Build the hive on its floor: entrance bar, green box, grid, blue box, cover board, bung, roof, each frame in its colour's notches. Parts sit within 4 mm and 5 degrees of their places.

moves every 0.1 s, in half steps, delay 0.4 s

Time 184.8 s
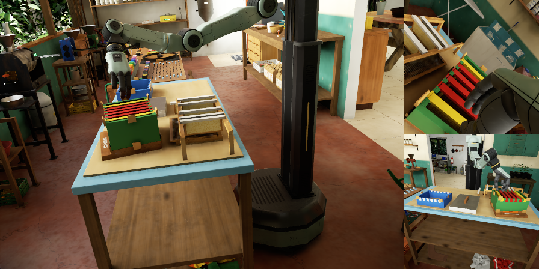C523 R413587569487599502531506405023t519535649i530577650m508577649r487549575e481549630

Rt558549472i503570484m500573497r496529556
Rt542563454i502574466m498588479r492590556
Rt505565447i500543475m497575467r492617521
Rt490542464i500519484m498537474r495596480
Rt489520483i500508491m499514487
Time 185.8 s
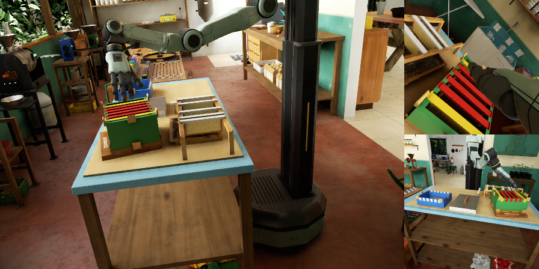C523 R413587569487599502531506405033t574621590i534666622m506681625r478667624e481549630

R501456502e500462500
R501458502e500462500
R500462500e500464500
R500468500e500466500
R500466500e500464500
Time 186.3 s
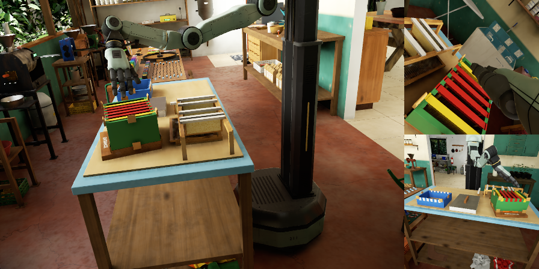C523 R413582569487599502531506405034t568624589i535671616m506684622r478673616e481545630

R500462500e500462500
R500464500e500464500
R500466500e500466500
R500468500e501468502
R500466500e501468502
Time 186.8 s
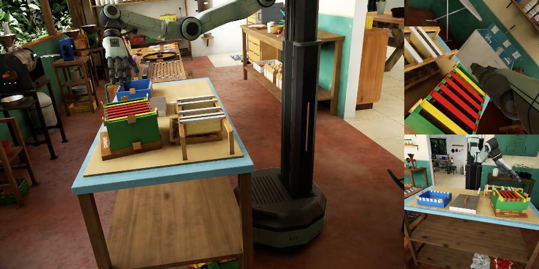C523 R413572569487599502531506405034t568624589i535671616m506684622r478673616e481535630

R500468500e501468502
R500468500e500468500
R500474500e501472502
R500486500e503480501
Re504490500
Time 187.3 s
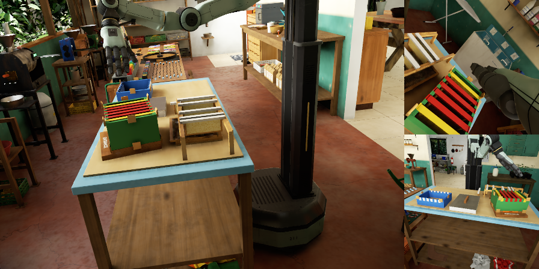C523 R413562569487599502531506405034t568624589i535671616m506684622r478673616e481525630

hold
hold
hold
R513504506492498496500
R525512514483494494500
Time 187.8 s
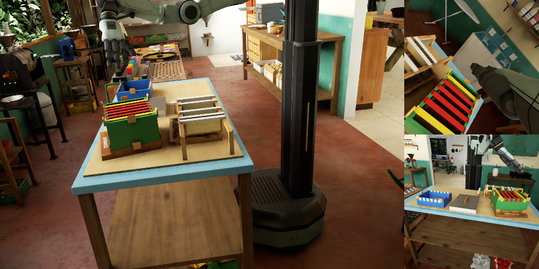C523 R413557569487599502531506405034t568624589i535671616m506684622r478673616e481519630

R536524521475490490500
R541528525472488487500
R545536524472484487500
R548540520476478488500
R545542513485472489500
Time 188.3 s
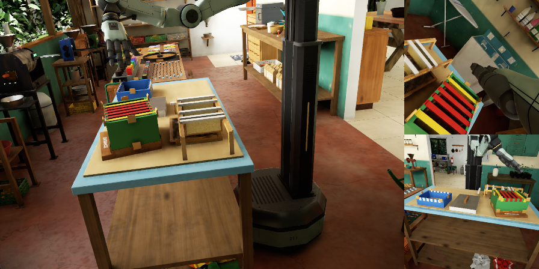C523 R416558570489599496533499406034t568624589i535671616m506684622r478673616e482525633

R539542507495466491500
R530536500504464499500
R522528496510466503500
R516524492514468508500
R514522491517470511500
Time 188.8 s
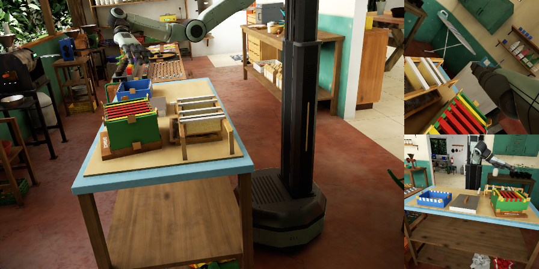C523 R428568575503596473548475416034t568624589i535671616m506684622r478674616e486540642

R508520488518472515500
R506518487517472517500
R506518487515474518500
R504518488516474520500
R501518487515476522500
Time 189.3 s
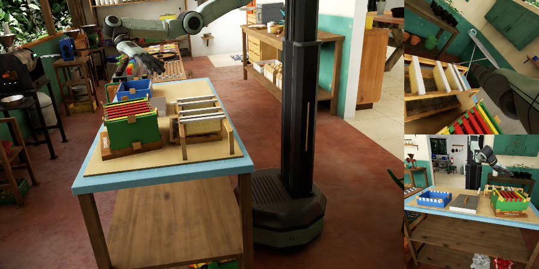C523 R434576574506598483573484433034t568624589i535671616m506684622r478674616e484529634

R501518485513476523500
R499520485513476523500
R499518485514478525500
R500520487512478526500
R500520487510478526500
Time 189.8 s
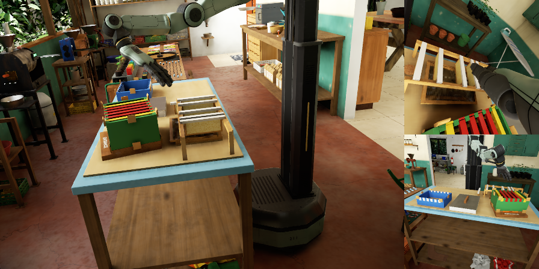C523 R435582571491600498588507454034t568624589i535671616m506684622r478674616e486522624

R497522486509480529500
R494522485507480530500
R493522486505482530500
R494522485503482531500
R493522486503482531500
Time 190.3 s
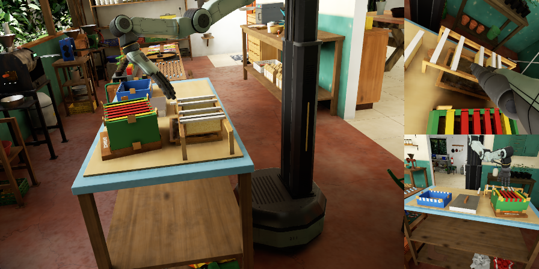C523 R434587568470595504592530474034t568624589i535671616m506684622r478673616e493529617

R493522486503480531500
R493522488505482530500
R493520488504484528500
R494514489501486521500
R498510494501490515500
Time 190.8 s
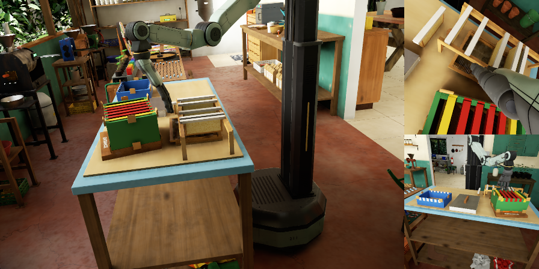C523 R430593564441581500581559494034t568624589i535671616m506684622r478673616e503543615

hold
hold
hold
hold
R495516498
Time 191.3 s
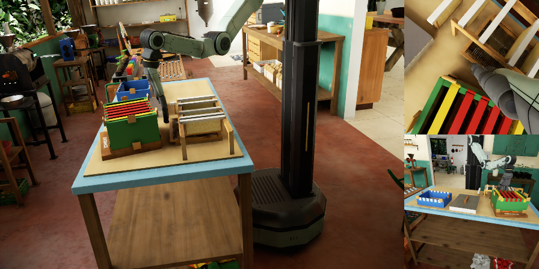C523 R428597560425566492566575506034t568624589i535671616m506684622r478674616e512553616

R492530496
R496532500
R500526500
R503522501501500497500
R504518500
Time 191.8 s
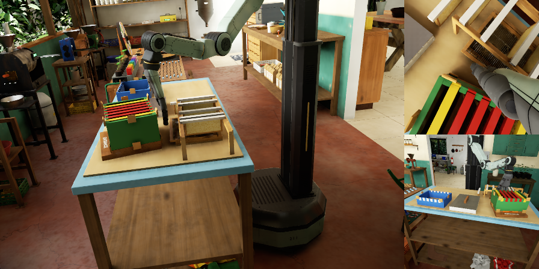C523 R427600560425566492565576506034t568624589i535671616m506684622r478674616e512553616

R506512500500500494500
R509508501501500491500
R509504501501500491500
R509506501501500491500
R510506503501500491500
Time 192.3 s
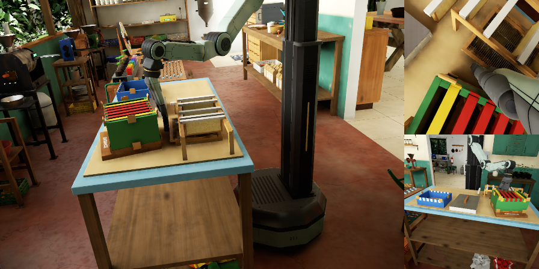C523 R428606560426567492566575507034t568624589i535671616m506684622r478674616e512553616

R510506503501500491500
R509506501501500491500
R509506501501500491500
R509506501501500491500
R511506502501500491500
